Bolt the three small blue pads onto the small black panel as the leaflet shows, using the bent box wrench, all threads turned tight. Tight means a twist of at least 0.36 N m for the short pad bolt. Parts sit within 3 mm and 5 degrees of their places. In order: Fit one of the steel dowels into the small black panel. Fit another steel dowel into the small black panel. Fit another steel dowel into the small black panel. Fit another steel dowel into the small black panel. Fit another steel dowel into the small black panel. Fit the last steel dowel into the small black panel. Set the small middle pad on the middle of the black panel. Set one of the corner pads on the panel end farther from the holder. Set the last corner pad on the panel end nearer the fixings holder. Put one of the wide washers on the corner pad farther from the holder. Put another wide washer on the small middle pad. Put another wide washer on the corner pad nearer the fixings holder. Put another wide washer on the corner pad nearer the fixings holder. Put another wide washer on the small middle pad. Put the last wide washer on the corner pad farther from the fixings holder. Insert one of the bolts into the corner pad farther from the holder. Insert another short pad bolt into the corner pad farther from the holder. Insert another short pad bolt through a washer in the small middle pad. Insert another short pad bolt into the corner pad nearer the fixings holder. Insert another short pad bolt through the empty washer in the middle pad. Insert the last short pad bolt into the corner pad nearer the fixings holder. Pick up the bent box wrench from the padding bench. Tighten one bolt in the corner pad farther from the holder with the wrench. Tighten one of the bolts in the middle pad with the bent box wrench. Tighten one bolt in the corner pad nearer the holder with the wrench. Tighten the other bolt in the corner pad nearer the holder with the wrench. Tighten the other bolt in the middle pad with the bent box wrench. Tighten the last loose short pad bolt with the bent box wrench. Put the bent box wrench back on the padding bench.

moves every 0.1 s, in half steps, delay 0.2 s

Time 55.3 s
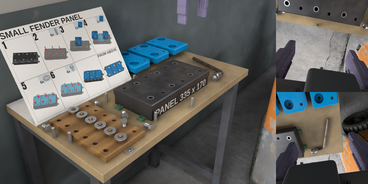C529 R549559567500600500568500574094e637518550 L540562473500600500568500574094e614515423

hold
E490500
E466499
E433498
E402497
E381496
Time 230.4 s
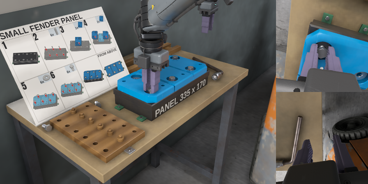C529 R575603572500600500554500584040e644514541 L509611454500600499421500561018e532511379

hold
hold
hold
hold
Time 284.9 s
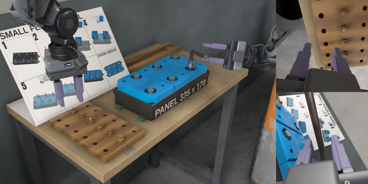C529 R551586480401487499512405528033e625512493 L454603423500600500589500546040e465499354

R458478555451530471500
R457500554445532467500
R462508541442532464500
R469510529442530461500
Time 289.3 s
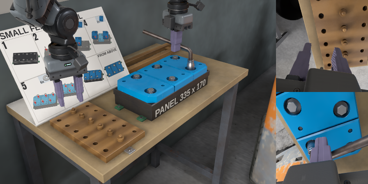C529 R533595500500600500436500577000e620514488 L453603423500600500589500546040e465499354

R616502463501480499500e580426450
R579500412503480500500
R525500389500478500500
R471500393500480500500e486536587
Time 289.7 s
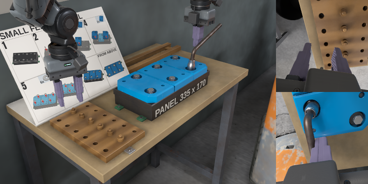C529 R556595501500600500424500565000e636500477 L454603423500600500589500546040e466499354

R426502418500482500500
R395500461499480499500
R383498521499478499500
R403498577497478500500
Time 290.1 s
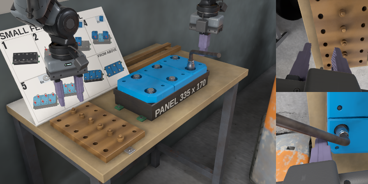C529 R548595481499600501415499552000e625512494 L454603423500600500589500546040e465499354

R450498610499478501500
R524498614500478500500e517480419
R579498593500480500500e539458395
R616500539500480500500e560436395
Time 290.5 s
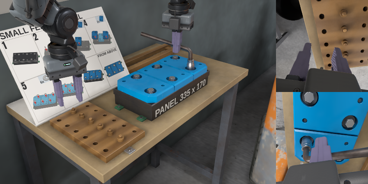C529 R533595499500600500407500537000e618515486 L454603423500600500589500546040e466499354

R621502480501480501500e576424426
R589502422503478500500e584432493
R538500394503478500500
R477500390500480500500
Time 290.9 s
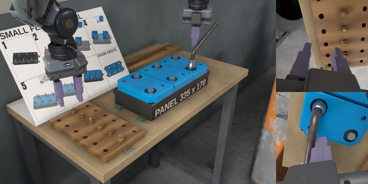C529 R556595502500600500402500522000e633500472 L454603423500600500589500546040e466499354

R434500409499480499500e447568572
R397500460499480499500
R381500513499480499500
R400498572500478500500
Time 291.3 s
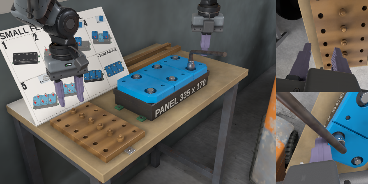C529 R549595481500600500400500505000e626511488 L454603423500600500589500546040e465499354

R444498607499478501500e468512475
R514498615499480501500e512482425
R572500597500480500500e536460401
R614502546501478499500e559436399
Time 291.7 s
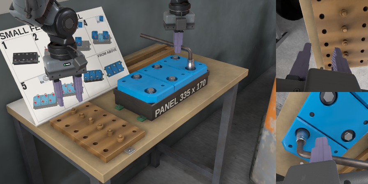C529 R533595498500600500401500489000e617515485 L454603423500600500589500546040e465499354

R623500489503478500500e582420432
R596502430503478500500e595430502
R550500396501480501500e581458569
R510500403499486501500e541494591
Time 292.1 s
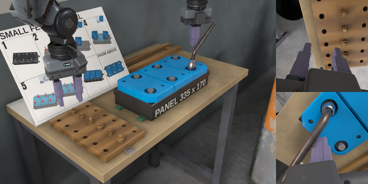C529 R556595503500600500404500473000e633501472 L454603423500600500589500546040e466499354

R490500433499490499500e499520566
R476500460500494500500
R477496472500496500500
R490478490499498499500
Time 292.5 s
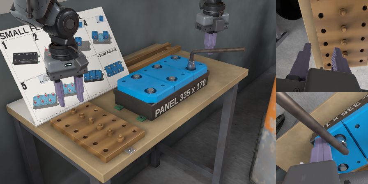C529 R557595485499600501407500463000e636502487 L454603424500600500589500546040e466499354

R496464504500498500540
R483464514507494504500e479524580
R469474523515488508500e450540604
R466488534519484509500e445536584
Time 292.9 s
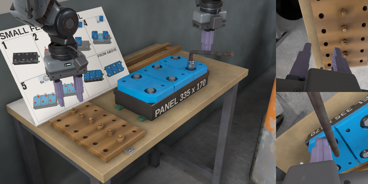C529 R555589484499600501408500460000e633506498 L454603423500600500589500546040e466499354

R471498533518486508500e454524554
R485502519511492503500e474512527
Re491504508
hold
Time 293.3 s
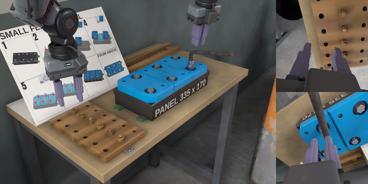C529 R548587490492599514413500451028e623512511 L454603423500600500589500546040e466499354

hold
hold
hold
R493522496500490500500
R489546491500480500500
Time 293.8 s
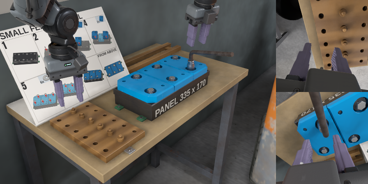C529 R548587490492599515413500451040e623512511 L454603423500600500589500546040e466499354

R495552494500486500500
R501546499499496501490
R508528503
R512508508500500500460
